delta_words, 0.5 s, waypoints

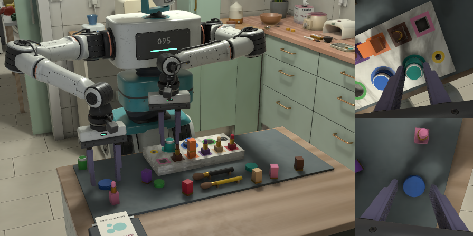R -216 663 1162, 0 100 0, -93 0 -37, 63. L -31 631 1347, 0 100 -1, -99 0 -12, 36. Base. Camera 698, 0 38 93, 100 1 0

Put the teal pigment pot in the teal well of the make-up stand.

R down 10 tipaway 0 L left 1 down 14 close 9 B500500500
